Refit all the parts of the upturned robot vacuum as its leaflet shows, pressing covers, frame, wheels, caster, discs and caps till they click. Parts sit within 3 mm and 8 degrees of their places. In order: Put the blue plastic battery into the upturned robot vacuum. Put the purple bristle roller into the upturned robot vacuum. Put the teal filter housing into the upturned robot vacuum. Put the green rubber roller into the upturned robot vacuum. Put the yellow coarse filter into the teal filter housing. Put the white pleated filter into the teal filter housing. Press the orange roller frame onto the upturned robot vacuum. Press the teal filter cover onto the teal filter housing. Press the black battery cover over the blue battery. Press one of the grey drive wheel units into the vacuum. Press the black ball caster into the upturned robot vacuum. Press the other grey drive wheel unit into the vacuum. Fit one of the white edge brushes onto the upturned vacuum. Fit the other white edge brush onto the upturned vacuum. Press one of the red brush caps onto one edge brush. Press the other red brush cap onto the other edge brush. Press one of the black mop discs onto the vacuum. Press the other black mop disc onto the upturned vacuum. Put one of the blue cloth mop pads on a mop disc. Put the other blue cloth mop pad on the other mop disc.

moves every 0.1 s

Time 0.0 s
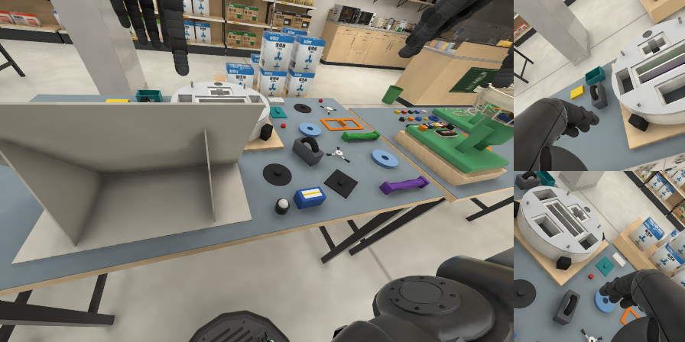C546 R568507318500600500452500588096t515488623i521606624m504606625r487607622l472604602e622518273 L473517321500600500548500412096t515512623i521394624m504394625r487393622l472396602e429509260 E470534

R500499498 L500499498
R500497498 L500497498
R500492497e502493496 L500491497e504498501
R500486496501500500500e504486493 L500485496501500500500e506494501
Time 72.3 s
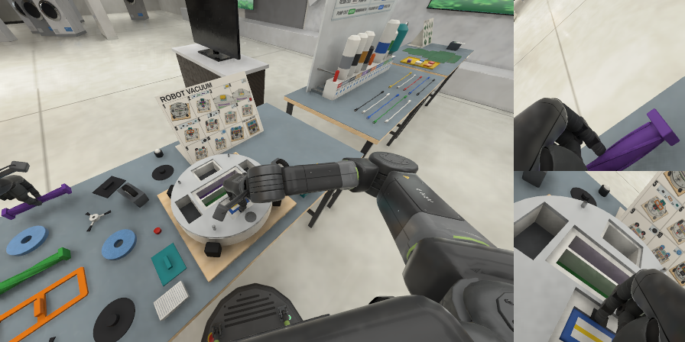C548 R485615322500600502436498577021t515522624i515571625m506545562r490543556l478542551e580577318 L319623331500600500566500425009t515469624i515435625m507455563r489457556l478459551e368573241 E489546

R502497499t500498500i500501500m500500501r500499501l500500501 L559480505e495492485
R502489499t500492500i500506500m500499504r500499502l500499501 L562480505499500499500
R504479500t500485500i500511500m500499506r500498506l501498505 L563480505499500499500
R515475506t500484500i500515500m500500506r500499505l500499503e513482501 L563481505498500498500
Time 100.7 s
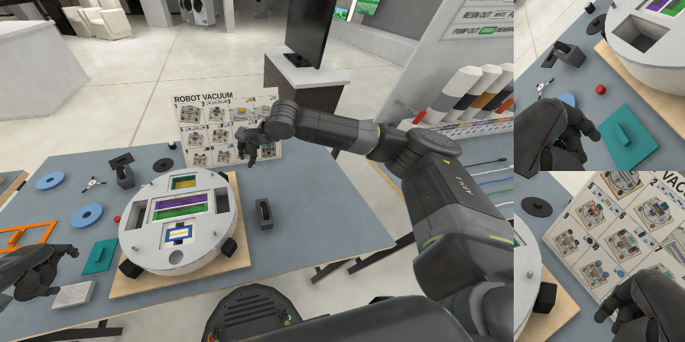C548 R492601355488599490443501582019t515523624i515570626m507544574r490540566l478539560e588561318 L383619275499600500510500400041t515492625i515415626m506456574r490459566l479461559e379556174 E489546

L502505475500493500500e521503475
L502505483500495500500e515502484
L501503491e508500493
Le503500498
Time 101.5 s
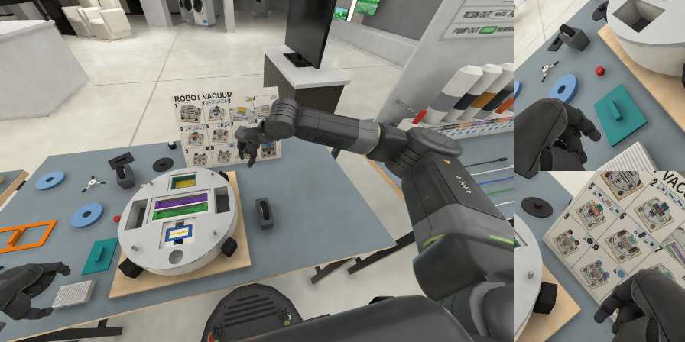C548 R492600355488599491443501582019t515523624i515570626m507544574r490540566l478539560e588561318 L383621267499600500517500401041t515492625i515415626m506456574r490459566l479461559e385556166 E489546

L502517500499498499500
L502520500
L501518500t499498500i500501500
L501514500t499496500i500503500e499507501
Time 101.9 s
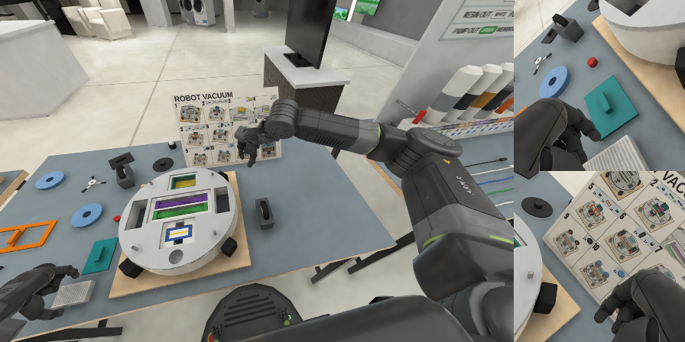C548 R492600355488599491443501582019t515523624i515570626m507544574r490540566l478539560e588561318 L384629266500600499519499402041t515491625i515415626m506456574r490459566l479461559e384557168 E489546

L501510500t500496500
L501505500t500496500i500503500
L501502501t500497500i500504500
L501500501t500497500i500504500
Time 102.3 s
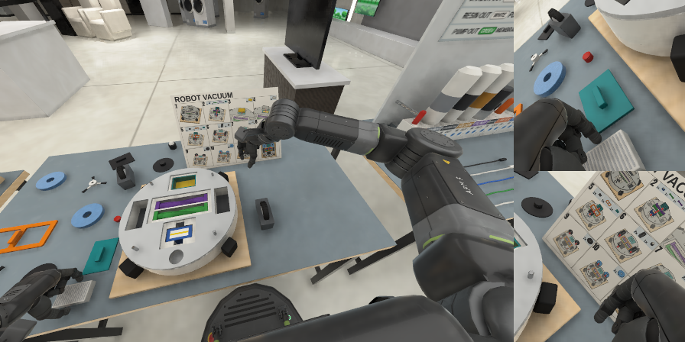C548 R492601355488599490443501582019t515523624i515570626m507544574r490540566l478539560e588561318 L383632267501600499519499402034t515487625i515419626m506456574r490459566l479461559e384560169 E489546

Lt500497500i500505500
Lt500496500i500506500
Lt500496500i500506500
Lt500496500i500507500
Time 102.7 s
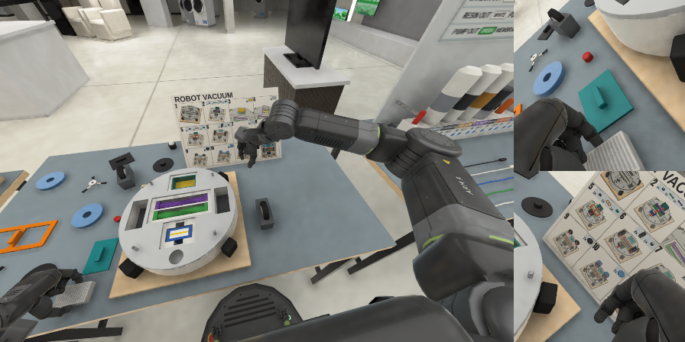C548 R492601355488599490443501582019t515523624i515570626m507544574r490540566l478539560e588561318 L384632267500600500519499402028t515484625i515425626m506456574r490459566l479461559e384560169 E489546

Li501506499
L500497501t501490498i501511497m500500497r500500498l500500498
L501489501t502483497i502517496r500500497
L502479505t502481496m500500497l500500497
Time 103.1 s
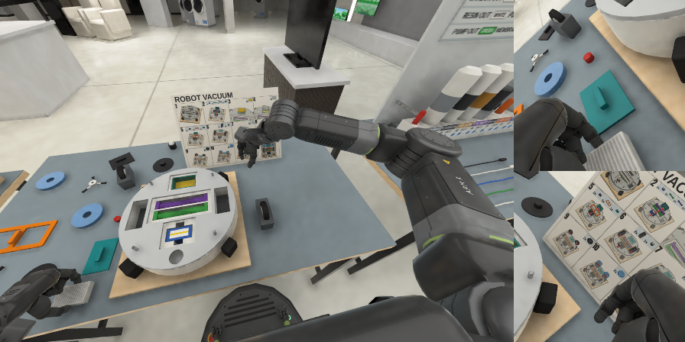C548 R492601355488599490443501582019t515523624i515570626m507544574r490540566l478539560e588561318 L383631267500600500519499402026t515483624i515427625m506456572r490459565l479461558e384559168 E489546

L504472517499500501500t501481496i502517496m500500497r500500497
L507469532m500500497r500500497l501499498e478503528
L510468545498499502500i502518496m500500497l501499498e467503545
L513467551498499503500t501482497m500500497r499500497l500499498
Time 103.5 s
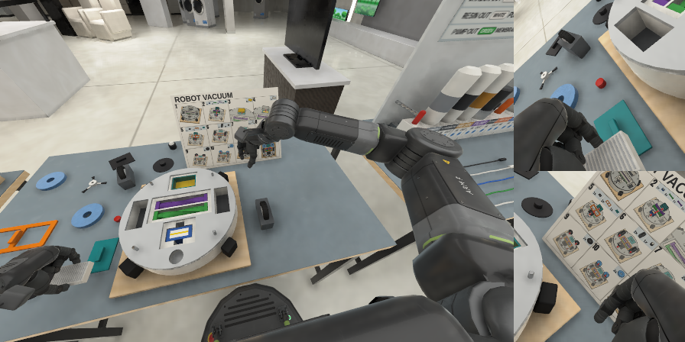C548 R492601355488599491443501582019t515523624i515570626m507544574r490540566l478539560e588561319 L386618278499600498519498402025t515482624i515427625m506456568r491459561l479460555e376559179 E489546

L517467552498500503500
L520469552498500502500m500500497r500500497l500500498
L524477554498500502500
L528488554498500503500m500500497r500499498l500499498
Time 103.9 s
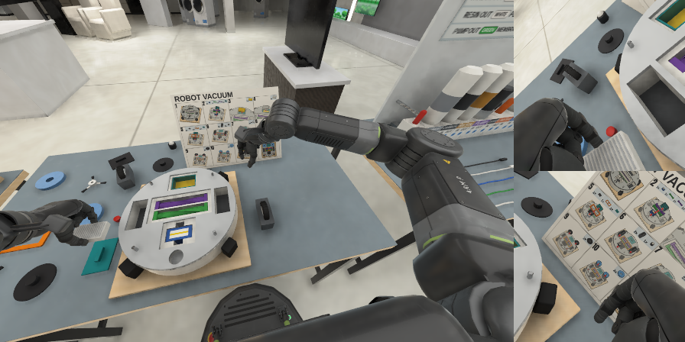C548 R492600355488599491444501583019t515523624i515570626m507544574r490540566l478539560e588561318 L394606300496600495520496402026t515482624i515427625m506456565r490460558l479460553e364552208 E489546

L533494554498500503500e495477584
L536497552498500503500e505478583
L539497550498500503500m500499499r500499499l500500499e514479580
L542498546498499503500e521484575
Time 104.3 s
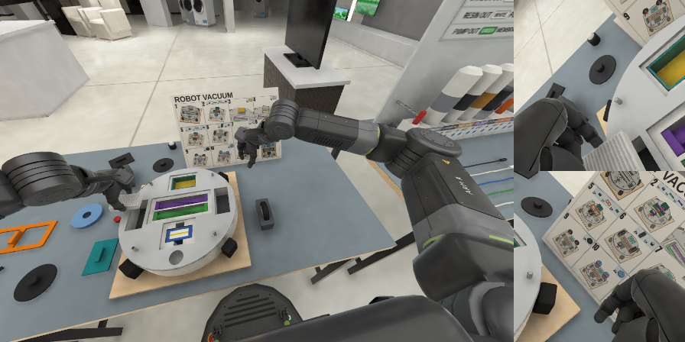C548 R492601355488599490443501582019t515523624i515570626m507544574r490540566l478539560e588561318 L408606322492599491520493402026t515482624i515427625m506456563r490458557l478458552e365543243 E489546

L545497543499499503500e528487570
L547497540499500503500r499499499
L545498534499500502500
L540499527499500502500
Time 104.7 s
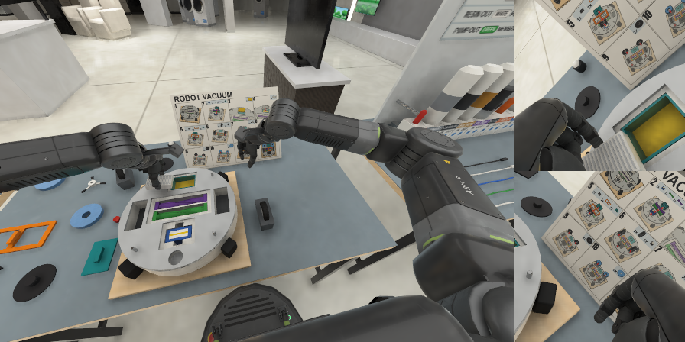C548 R492601354488599490443501582019t515523624i515570626m507544574r490540566l478539560e588561318 L426605338488599488522491403026t515482624i515427625m506455562r490457556l478459551e378539270 E489546

L531502519499500502500
L522503513e521499523
L511502506
hold
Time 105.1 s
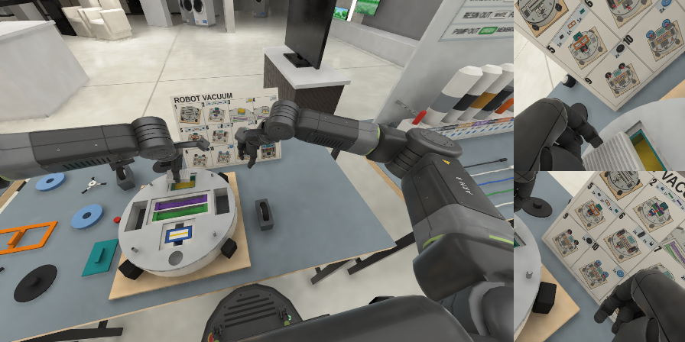C548 R492601354488599490443501582019t515523624i515570626m507544574r490540566l478539560e588561318 L436607345486598487522490403026t515482624i515427625m506455562r489457556l478459551e386539280 E489546

hold
hold
hold
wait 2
L499499498
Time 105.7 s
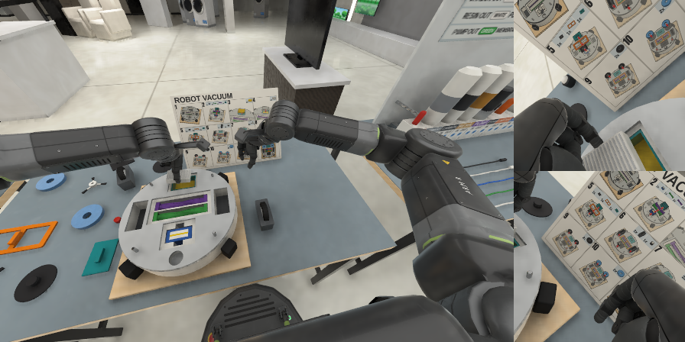C548 R492601355488599490443501582019t515523624i515570626m507544574r490540566l478539560e588561318 L436607345486598487522490403026t515482624i515427625m506455562r489457556l478459551e386539280 E489546

hold
hold
hold
L503498499499500500500
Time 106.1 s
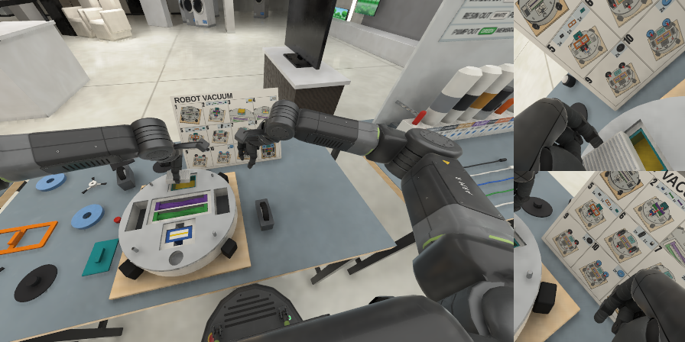C548 R492601355488599490443501582019t515523624i515570626m507544574r490540566l478539560e588561318 L436607345486598487522490403026t515482624i515427625m506455562r489457556l478459551e386539280 E489546

L505500499498500499500
L504506500
L502512499
L501511499
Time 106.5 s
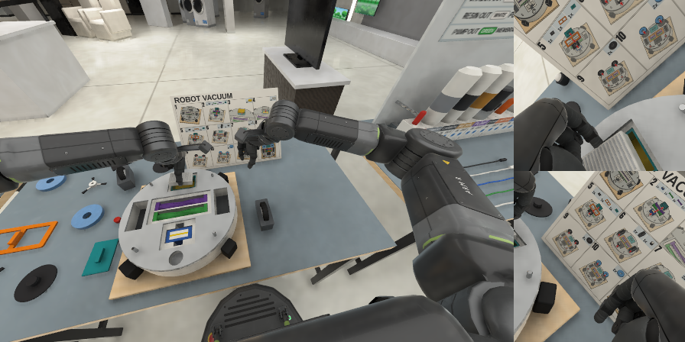C548 R492601355488599490443501582019t515523624i515570626m507544574r490540566l478539560e588561318 L437610345487598485522488403026t515482624i515427625m506455562r489457556l478459551e387541281 E489546

L500507499
L500503500
L500501501
L501501501502500501500
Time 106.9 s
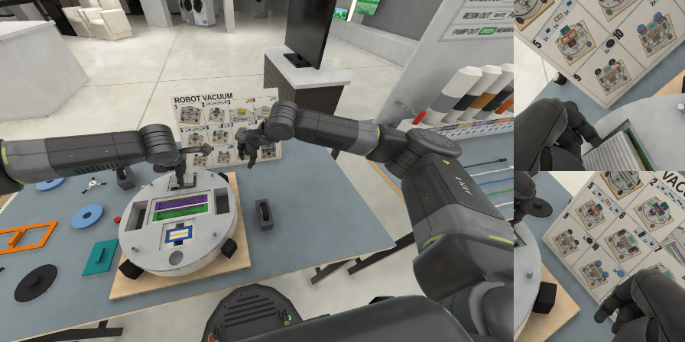C548 R492601355488599490443501582019t515523624i515570626m507544574r490540566l478539560e588561318 L437612345487598485522489403026t515482624i515427625m506455562r489457556l478459551e387542281 E489546

L502502499505501502500
L502501497506501502500
L501501497506501501500
L501500497
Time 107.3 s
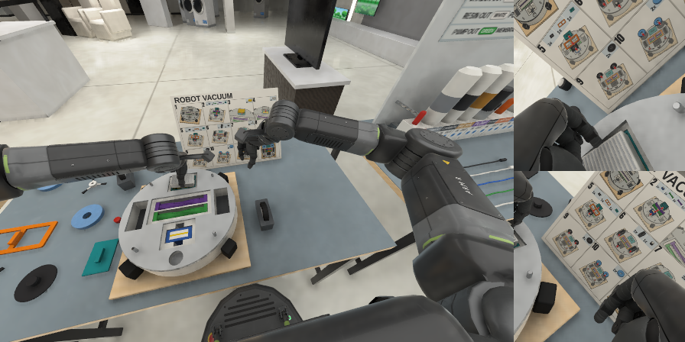C548 R492601355488599490443501582019t515523624i515570626m507544574r490540566l478539560e588561318 L438613345485599493521497402026t515482624i515427625m506455562r489457556l478459551e387543281 E489546

L501500497502501500500
L500499499
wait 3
L500499499t501491499i501509499
L500500499t499500500i500501500
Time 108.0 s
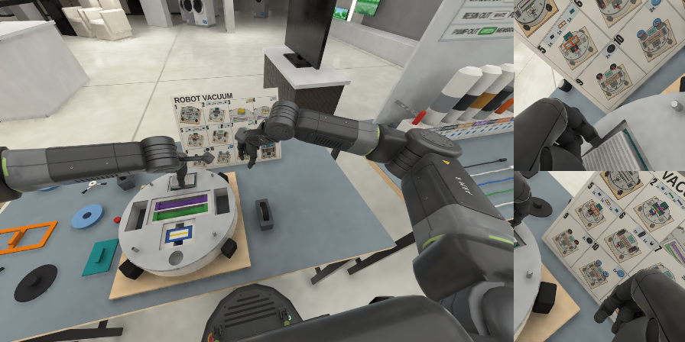C548 R492601355488599490443501582019t515523624i515570626m507544574r490540566l478539560e588561318 L438613345485599494520498402026t515482624i515427625m506455562r489457556l478459551e386544281 E489546

Lt500501500i500499500
Lt500501500i500499500
Lt500502500i500498500
L500497499t500503500i500498500
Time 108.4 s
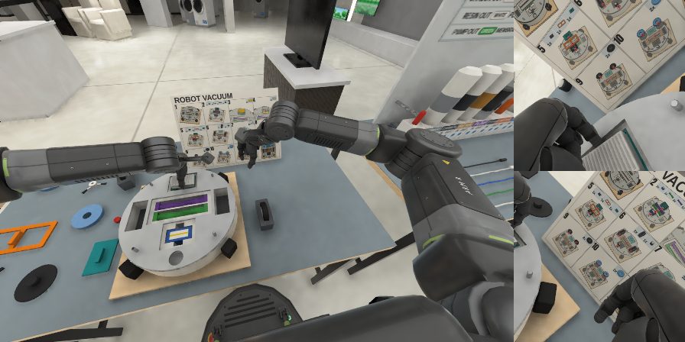C548 R492601355488599490443501582019t515523624i515570626m507544574r490540566l478539560e588561318 L438614345485599494520498402029t514484624i515424626m506455562r489457556l478459551e386544281 E489546

L500488498t500506500i500493500m500501504r500500503l500501503e500492499
L498478497m500501506r500501504e498488496
L486474494t500502500i500496500m500500507r500502507l501502506e488486485
L471475490501500499500m500500506
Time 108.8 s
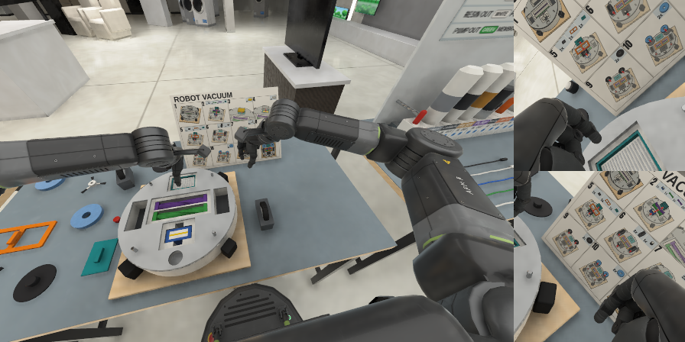C548 R492601354488599490443501582019t515523624i515570626m507544574r490540566l478539560e588561317 L436606344485599495520498402037t514489624i515418626m506456568r490459560l478460555e384539277 E489546

L456483485m500500505r500499503l500500503
L447490481501500498500m500500504r500500502l500500502
L443496480r500500502e470505448
L443500480500500498500m500500501e474507448
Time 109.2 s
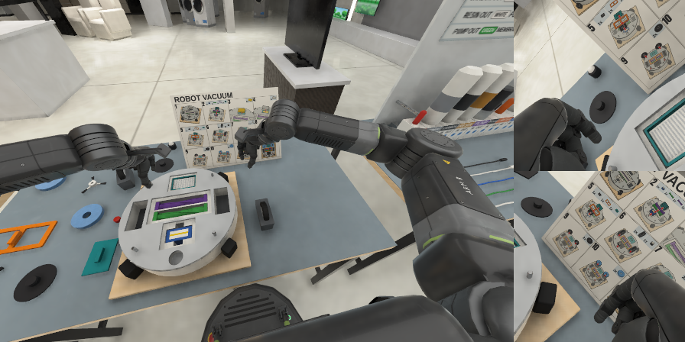C548 R492601354488599490443501582019t515523624i515570626m507544574r490540566l478539560e588561318 L415601337487599496520499402037t514489624i515418626m506456574r490459564l478461558e371539259 E489546

L444504481500500498500l501500501e479511449
L444507481501500498500r500501501e483512450
L444510480501500498500
L445509481501500498500
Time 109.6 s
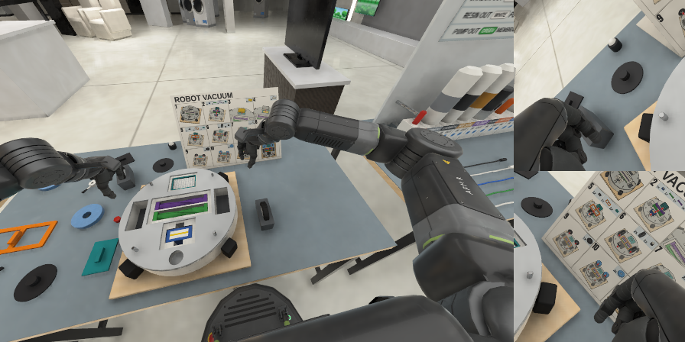C548 R492601355488599490443501582019t515523624i515570626m507544574r490540566l478539560e588561318 L391605330490599497520499402037t514489624i515418626m506456574r490460566l479461559e364545238 E489546

L444510481500500498500
L444509481501500498500
L445509480
L445509480501500499500
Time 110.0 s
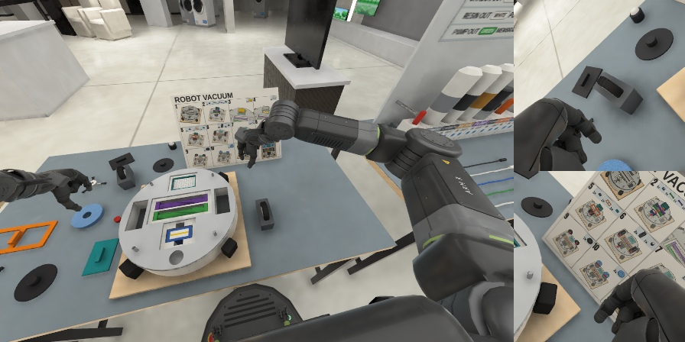C548 R492601355488599490443501582019t515523624i515570626m507544574r490540566l478539560e588561318 L368609322493600498519499402037t514489624i515418626m506456574r490460566l479461559e362549223 E489546

L444510480500500498500
L445509481501500498500
L445509481501500499500
L445509481501500499500
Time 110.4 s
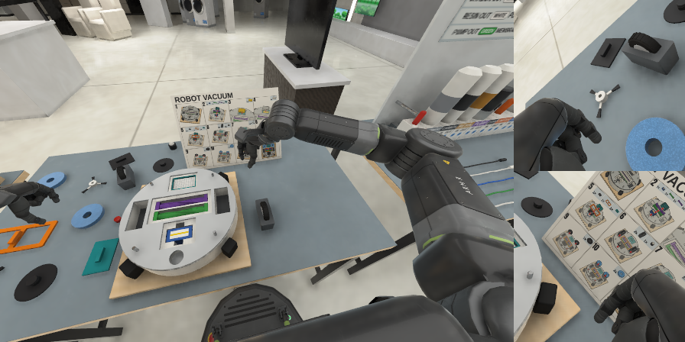C548 R492601355488599490443501582019t515523624i515570626m507544574r490540566l478539560e588561318 L344614315496600499520499402037t514489624i515418626m506456574r490460566l479461559e363551216 E489546

L445510481501500499500
L447509481501500499500
L452508483501500499500
L460507486501501499500
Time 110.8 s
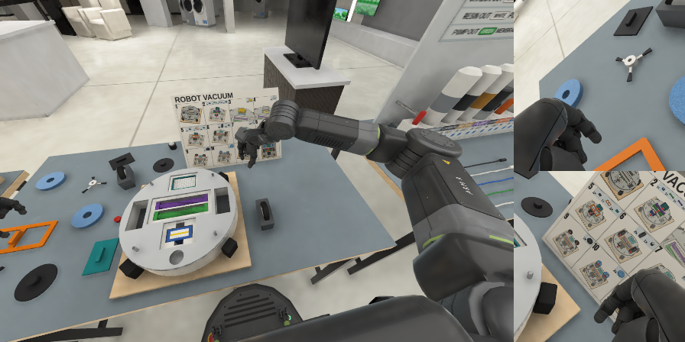C548 R492601355488599490443501582019t515523624i515570626m507544574r490540566l478539560e589561318 L321618307499600500520500402037t514489624i515418626m506456574r490460566l479461559e363552218 E489546

L470507490
L479507493500500500500e499499515
L490504496
hold
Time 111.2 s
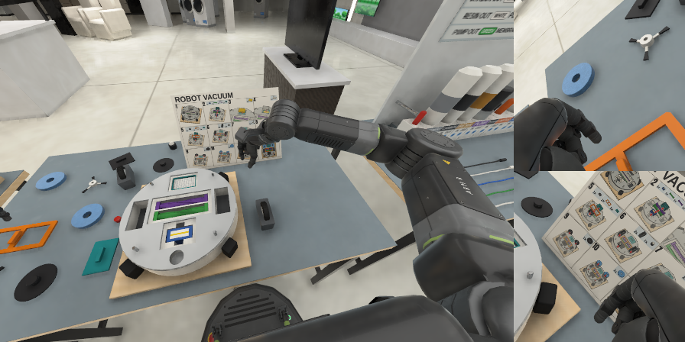C548 R492601355488599490443501582019t515523624i515570626m507544574r490540566l478539560e589561318 L311621304500600501519501402037t514489624i515418626m506456574r490460566l479461559e363552224 E489546

hold
hold
hold
L501499499
L501504498
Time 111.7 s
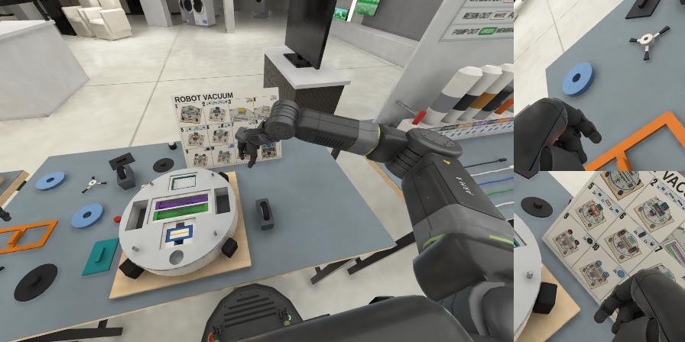C548 R492601355488599490443501582019t515523624i515570626m507544574r490540566l478539560e589561318 L311622304500600500519500402037t514489624i515418626m506456574r490460566l479461559e362552224 E489546

L502512496
L503518496
L503519498
L502515499t500495500i500504500
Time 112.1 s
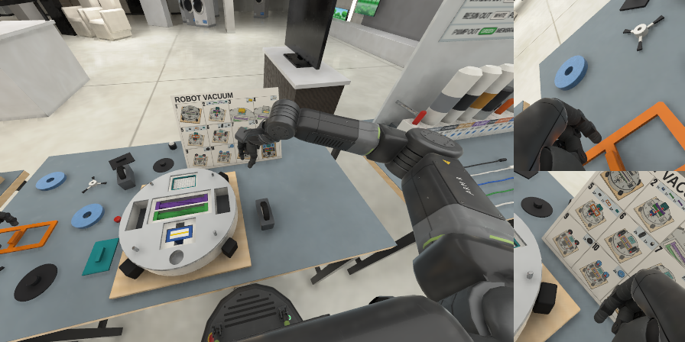C548 R492601355488599490443501582019t515523624i515570626m507544574r490540566l478539560e589561318 L312629303500600500519500402037t514489624i515418626m506456574r490460566l479461559e363553225 E489546

L501511499
L501507499i500505500
L501503500t500496500i500505500
Lt500496500i500506500
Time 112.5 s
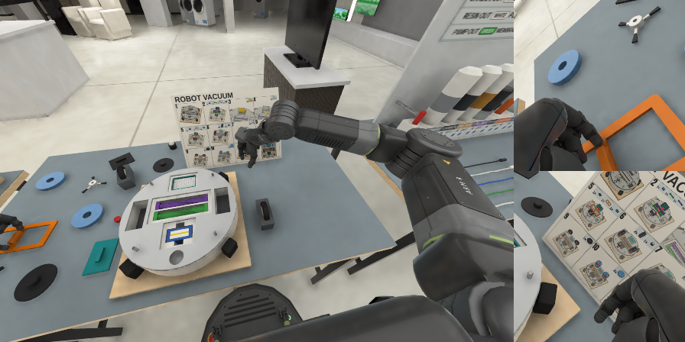C548 R492601355488599490443501582019t515523624i515570626m507544574r490540566l478539560e589561318 L312633303500600500519500402029t515484624i515423626m506456574r490460566l479461559e363555227 E489546

Lt500496500i500506500
Lt500496500i500506500
Lt500496500i500506500
Lt500497499i500504499
Lt501491498i501510497m500500498r500500498l500500499
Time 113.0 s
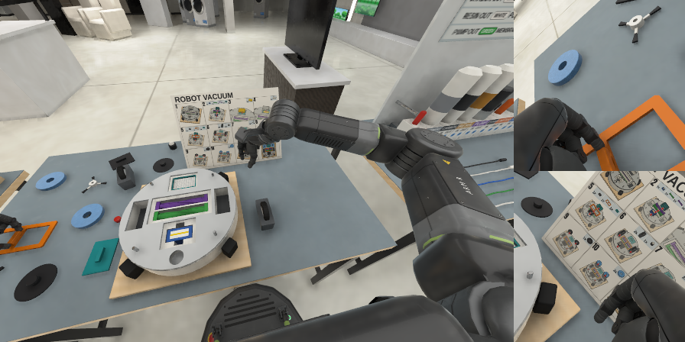C548 R492601355488599490443501582019t515523624i515570626m507544574r490540566l478539560e589561318 L312633303500600500519500402023t515481625i515429626m506456574r490460566l479461559e363555227 E489546

Lt501484497i502516496m500500497r500500497l501500497
Lt501482496i502517495m500500497
L502498499i502517496m500500497r500500497l501499497
Lt502482496m500500497r500500497
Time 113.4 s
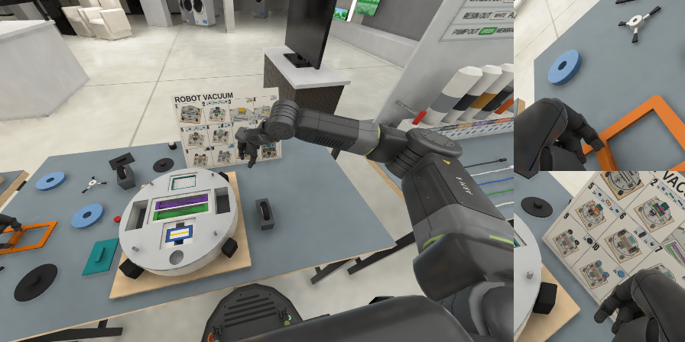C548 R492601355488599490443501582019t515523624i515570626m507544574r490540566l478539560e589561318 L312633303500600500519500402021t515480624i515430625m506456570r490460563l479461556e363555227 E489546

L502497499m500500497l500500498
Lm500500497r500499497l500500498
hold
Lm500500497r500499497l500499498
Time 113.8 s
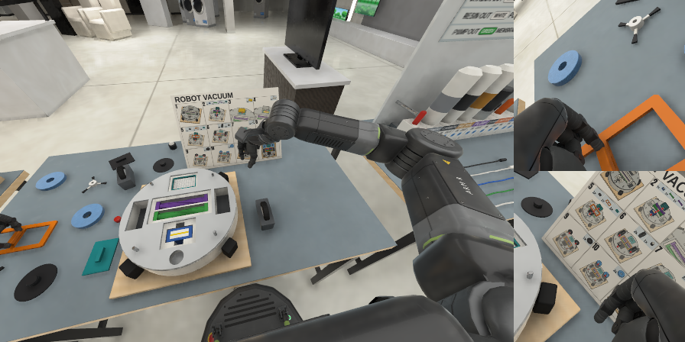C548 R492601355488599490443501582019t515523624i515570626m507544574r490540566l478539560e589561318 L312632303500600500519500402021t515479624i515430625m506456567r490459559l479460554e363555226 E489546

L501497499
L502489499
L505480500t501483496m500499498r500499498l500499498
L518476502499500500500
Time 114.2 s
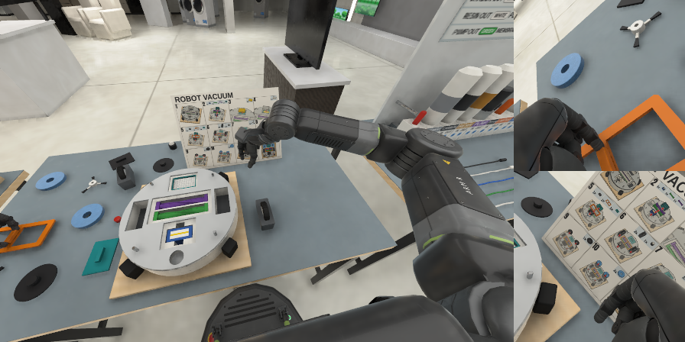C548 R492601355488599490443501582019t515523624i515570626m507544574r490540566l478539560e589561318 L313629303500600500519500402021t515479624i515430625m506456564r490459557l478459552e363553224 E489546

L534477504
L547480505i503518495r500498499
L554481506
L557481507
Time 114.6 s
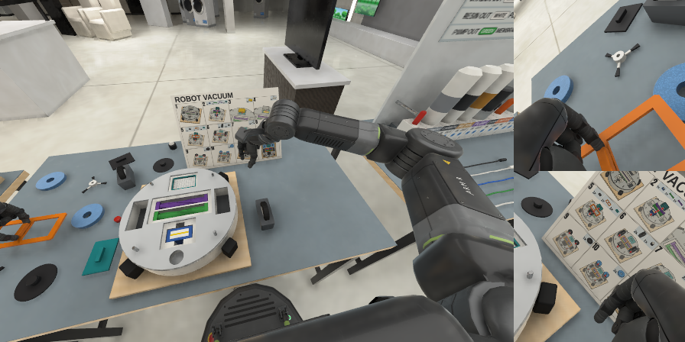C548 R492601355488599490443501582019t515523624i515570626m507544574r490540566l478539560e589561318 L330621305499600499519500402022t515479624i515430625m506455563r490457556l478458551e363552213 E489546

L557482507499500499500
L557482508
L557482508499500500500
L557482507499500500500
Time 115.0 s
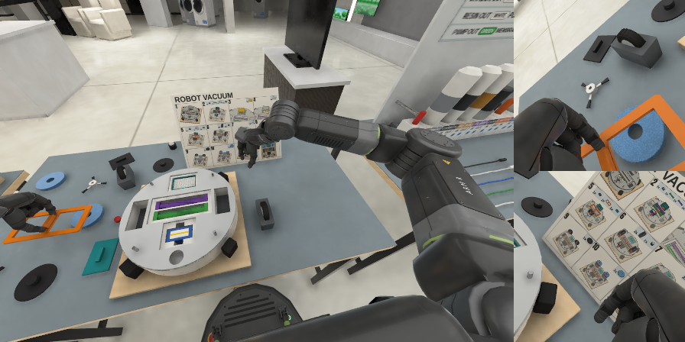C548 R492601355488599490443501582019t515523624i515570626m507544574r490540566l478539560e588561318 L353614308499600498519499402022t515479624i515430625m506455563r490457555l478458551e364552208 E489546

L558482507
L557483507499500499500
L557485508
L559491508499500500500
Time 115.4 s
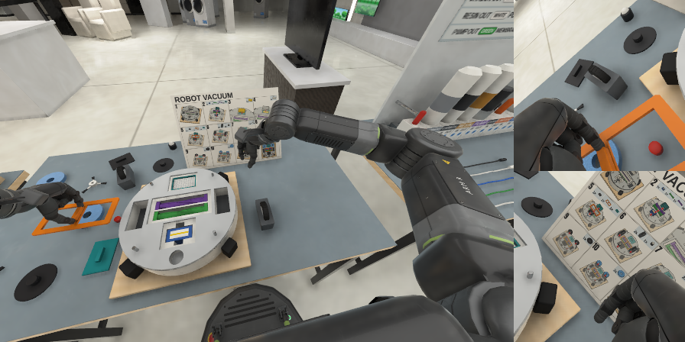C548 R492601355488599490443501582019t515523624i515570626m507544574r490540566l478539560e588561318 L377607311500600497519498402022t515479624i515430625m506455563r490457555l478458551e363551212 E489546

Re501500500 L560496508e497493530
L559498507499500500500e498490536
L560497508499500499500e500488542
L560499507498500499500
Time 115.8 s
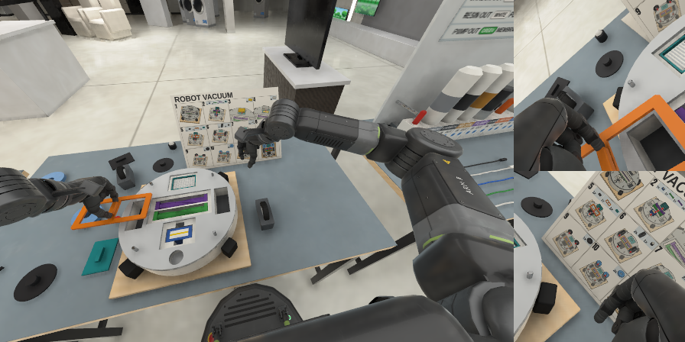C548 R492601355488599490443501582019t515523624i515570626m507544574r490540566l478539560e588561318 L402606314499600496519496402022t515479624i515430625m506455563r490457555l478458551e362547227 E489546

L560498507
L558498507
L557498507499500500500e518489559
L552498506e521489555
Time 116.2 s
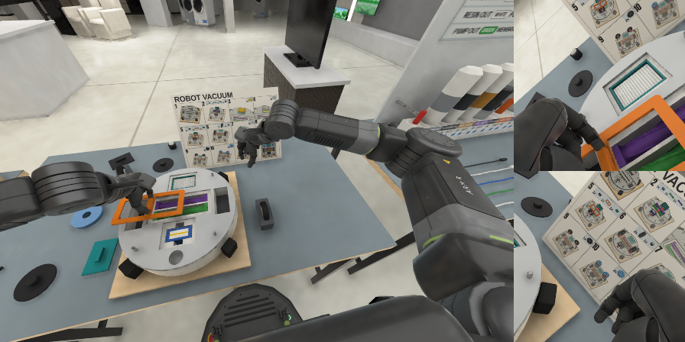C548 R492601355488599490443501582019t515523624i515570626m507544574r490540566l478539560e588561318 L426606317500600494519495402022t515479624i515430625m506455563r490457555l478458551e367543250 E489546

L544500505e521492546
L533503503
L523503502
L512502500
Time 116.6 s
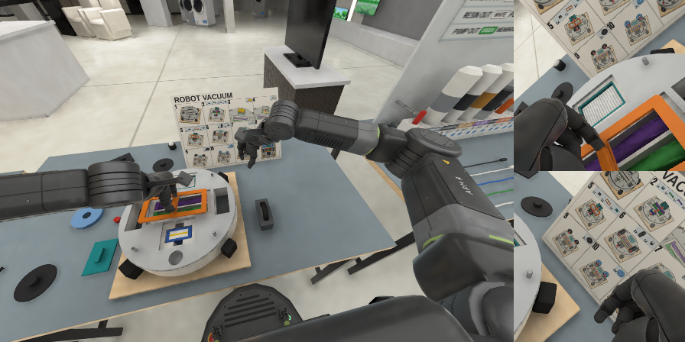C548 R492601355488599490443501582019t515523624i515570626m507544574r490540566l478539560e588561318 L441607319499600494519494402022t515479624i515430625m506455563r490457555l478458551e374542265 E489546

hold
hold
L500499499
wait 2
L500499500
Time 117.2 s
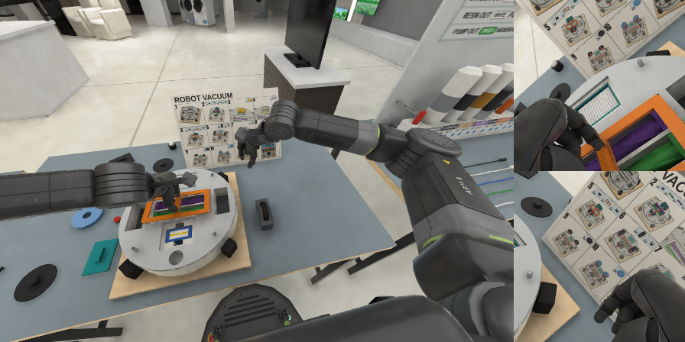C548 R492601355488599490443501582019t515523624i515570626m507544574r490540566l478539560e588561318 L442607319500600494519494402022t515479624i515430625m506455563r490457555l478458551e375542266 E489546

L500500500
hold
L500499499
hold
hold
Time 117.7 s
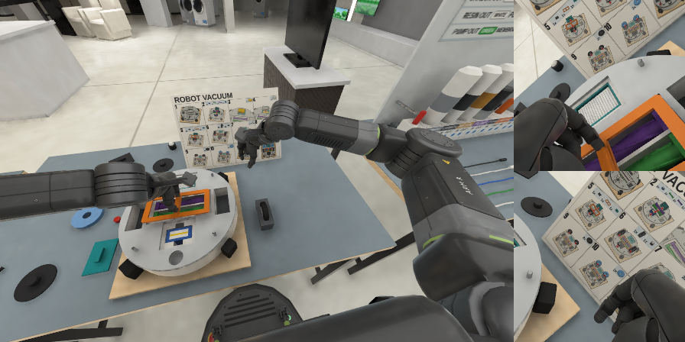C548 R492601355488599490443501582019t515523624i515570626m507544574r490540566l478539560e588561318 L441608319500600494519494402022t515479624i515430625m506455563r490457555l478458551e375542266 E489546

L500503501499499501500
L499507502499498501500
L500509501
L501507500
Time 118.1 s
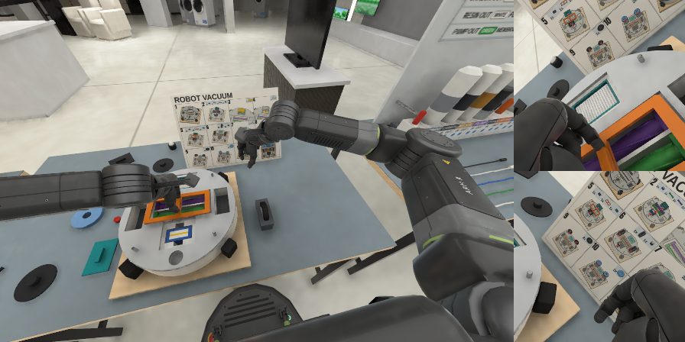C548 R492601355488599490443501582019t515523624i515570626m507544574r490540566l478539560e588561318 L441611320499600493521493403022t515479624i515430625m506455563r490457555l478458551e376543267 E489546

L502504500
L502501501
L501499502
L500500503501500499500
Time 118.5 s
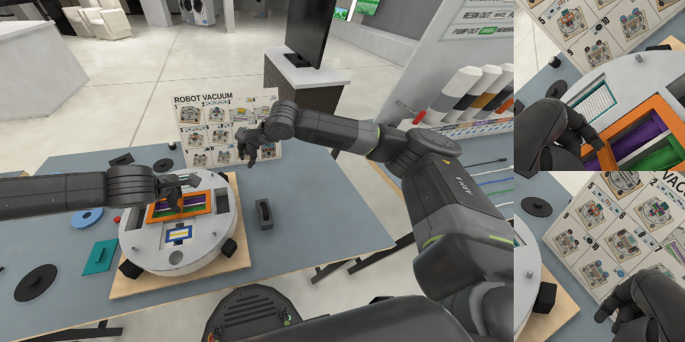C548 R492601355488599490443501582019t515523624i515570626m507544574r490540566l478539560e588561318 L442612321499600493521493402022t515479624i515430625m506455563r490457555l478458551e376544268 E489546

L500501501503500499500
L499502498505500500500
L500504497504500501500
L500506497502500501500
